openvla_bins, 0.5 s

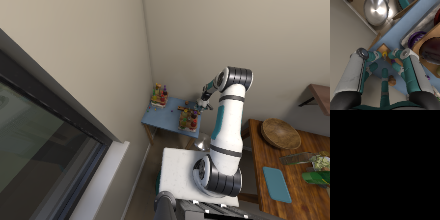R 328 -14 1042, -1 56 83, -91 -34 22, 38, tips 0 -27 147, 26 -8 146, 16 22 146, -16 22 146, -26 -8 147. Base. Camera 945, 0 -55 -83

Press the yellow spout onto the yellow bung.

128 144 154 129 129 127 34 128 136 128 123 130 128 124 122 129 132 122 128 135 130 128 128 128 128
